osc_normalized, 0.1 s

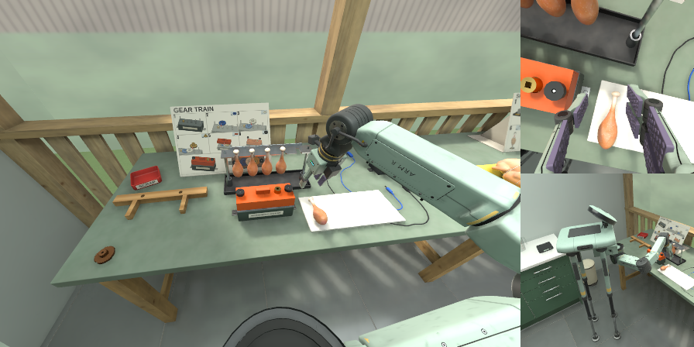R 695 -8 929, 28 16 -95, 61 -79 4, 53. Base. Head 18 40. Camera 237 26 1319, 73 23 -64, 30 -95 0

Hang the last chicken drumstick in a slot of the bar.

[-0.050, -0.042, -0.019, -0.061, 0.077, -0.050, 0.12, 0.000, 0.000, 0.000, 0.000, 0.000]
